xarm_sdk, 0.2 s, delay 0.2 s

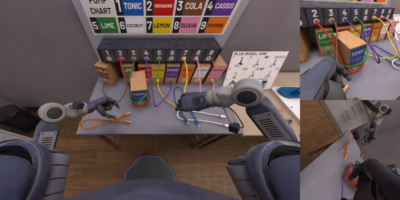R 352 -161 1022, 39 4 -92, -8 100 1, 26, tips 14 18 124, 15 75 126, 7 44 74, -10 40 66, -21 39 59. L 358 178 980, -12 -62 -78, -98 19 0, 26, tips 14 -19 124, 15 -75 125, 7 -43 74, -10 -40 66, -21 -39 59. Base. Head 0 55. Camera 104 0 1448, 57 0 -82, 0 -100 0
right.set_servo_cartesian([351.5, -160.9, 1021.7, 179.6, 23.2, -175.8])
right.set_gripper_position(233)
right.move_thumb(14.5, 18.1, 124.4)
right.move_index(14.9, 75.3, 125.6)
right.move_middle(6.6, 43.6, 74.3)
right.move_ring(-9.7, 40.4, 66.0)
right.move_little(-21.5, 39.2, 59.2)
left.set_servo_cartesian([358.4, 178.1, 979.9, 179.8, -39.1, -100.5])
left.set_gripper_position(228)
left.move_thumb(14.5, -18.6, 124.0)
left.move_index(14.7, -75.4, 125.1)
left.move_middle(6.6, -43.3, 74.1)
left.move_ring(-10.0, -40.0, 65.8)
left.move_little(-21.1, -39.3, 59.4)
base.move(0.0, 0.0, 0.0)
head.move(0.0, 55.0)

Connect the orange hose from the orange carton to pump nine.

right.set_servo_cartesian([352.7, -162.5, 996.3, 179.3, 32.3, -155.2])
right.set_gripper_position(235)
right.move_thumb(14.0, 18.2, 124.1)
right.move_index(15.0, 75.5, 125.4)
right.move_middle(6.6, 43.6, 74.5)
right.move_ring(-9.7, 40.4, 65.6)
right.move_little(-21.4, 39.3, 59.1)
left.set_servo_cartesian([363.1, 176.9, 919.1, 179.8, -39.7, -100.8])
left.move_thumb(14.4, -18.8, 123.9)
left.move_middle(6.6, -43.3, 74.3)
left.move_ring(-10.1, -40.5, 65.3)
left.move_little(-21.4, -39.4, 58.6)
base.move(0.1, -0.2, 0.0)
head.move(0.1, 54.9)
